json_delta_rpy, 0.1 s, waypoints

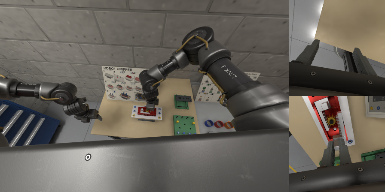R 397 -76 153, -2 -12 -99, 98 -21 1, 11. L 336 317 151, 0 0 -100, 0 -100 0, 76. Base. Camera 118 -4 795, 51 -3 -86, -6 -100 0

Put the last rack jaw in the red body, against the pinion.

{"right": {"position": {"x": -2.9, "y": -1.6, "z": -4.1}, "rotation": {"roll": 0.0, "pitch": 0.5, "yaw": 3.0}, "grip": 0.00}, "left": {"position": {"x": -0.2, "y": 0.0, "z": -0.6}}, "base": {"forward": -0.6, "left": 0.0, "turn_left": 0.0}}
